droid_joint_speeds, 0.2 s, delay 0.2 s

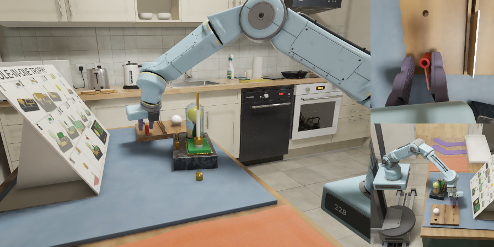R joints 38 49 2 72 -49 50 -123, 578 -470 58, 6 -50 -86, -99 -12 1, 25. Torso joints 493. Base. Camera 669 316 279, -26 -93 -27, -96 28 -4

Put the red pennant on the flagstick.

[0.00, 0.00, 0.00, 0.00, 0.00, -0.01, 0.00, 0.65, 0.000, 0.000, 0.000, 0.00]
